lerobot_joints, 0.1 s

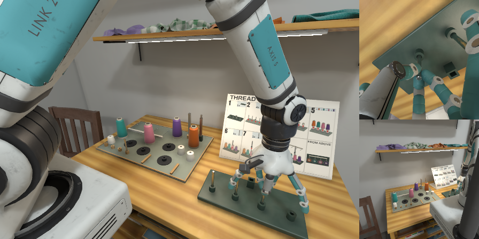R joints 43 32 110 -1 36 -42, 429 -351 100, 1 -3 -100, 100 0 1, 4, tips 0 -9 147, 90 -30 144, 6 8 147, -7 9 147, -90 -29 144. Torso joints 703. Base. Camera 11 -301 490, 80 43 -42, 46 -89 -3
{"j1.pos": 43.3, "j2.pos": 32.4, "j3.pos": 109.7, "j4.pos": -1.0, "j5.pos": 36.3, "j6.pos": -42.5, "grip.pos": 3, "thumb_x.pos": 0.0, "thumb_y.pos": -8.9, "thumb_z.pos": 146.7, "index_x.pos": 89.9, "index_y.pos": -29.5, "index_z.pos": 144.3, "middle_x.pos": 6.1, "middle_y.pos": 8.3, "middle_z.pos": 146.6, "ring_x.pos": -6.6, "ring_y.pos": 8.5, "ring_z.pos": 147.3, "little_x.pos": -90.0, "little_y.pos": -29.3, "little_z.pos": 144.2, "t1.pos": 702.9, "forward.pos": 0.0, "left.pos": 0.0, "turn_left.pos": 0.0}

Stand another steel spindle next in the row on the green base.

{"j1.pos": 43.3, "j2.pos": 32.8, "j3.pos": 109.7, "j4.pos": -1.0, "j5.pos": 35.9, "j6.pos": -42.5, "grip.pos": 0, "thumb_x.pos": 0.0, "thumb_y.pos": -2.6, "thumb_z.pos": 143.3, "index_x.pos": 90.0, "index_y.pos": -29.7, "index_z.pos": 144.2, "middle_x.pos": 2.1, "middle_y.pos": 4.2, "middle_z.pos": 143.6, "ring_x.pos": -1.6, "ring_y.pos": 3.4, "ring_z.pos": 143.0, "little_x.pos": -90.1, "little_y.pos": -29.3, "little_z.pos": 144.1, "t1.pos": 702.9, "forward.pos": -0.1, "left.pos": -0.1, "turn_left.pos": 0.0}
